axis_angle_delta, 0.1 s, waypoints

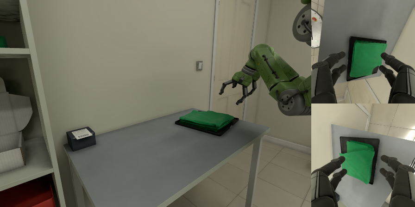R 425 -246 1040, 46 2 -89, -88 -11 -46, 85, tips 18 -51 146, 18 51 147, -18 51 147, -18 -51 147. L 403 11 1037, 46 3 -89, 87 18 46, 85, tips 18 50 147, 18 -51 147, -18 -51 146, -18 51 147. Base. Camera 69 939 1232, 68 -69 -24, -71 -70 -2

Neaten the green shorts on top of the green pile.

done
